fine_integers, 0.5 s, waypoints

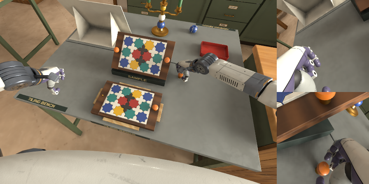R 658 -156 14, 0 0 -100, 90 44 0, 23, tips 16 20 107, 16 73 108, 6 44 74, -10 40 66, -21 39 59. L 428 415 119, 0 0 -100, -99 -13 0, 29, tips 16 -17 107, 16 -78 108, 6 -43 74, -10 -41 66, -21 -39 60. Head 8 57. Camera 119 10 631, 53 8 -84, 15 -99 0
65781,-15626,1361,-16621,-26626,-4,2314,1616,2041,10671,1648,7332,10777,645,4379,7387,-985,3995,6576,-2119,3887,5925,42750,41497,11874,23582,-20721,72,2899,1594,-1657,10668,1594,-7771,10756,634,-4341,7394,-978,-4055,6632,-2137,-3866,5989,1476,10003

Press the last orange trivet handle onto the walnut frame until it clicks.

65777,-15599,1138,-16633,-26634,-18,1564,1716,2541,10671,1748,6832,10777,647,4379,7397,-990,3986,6576,-2090,3886,5921,42746,41491,11869,23581,-20720,73,2912,1532,-1618,10675,1592,-7775,10751,635,-4342,7404,-980,-4061,6639,-2116,-3860,5991,1476,10003
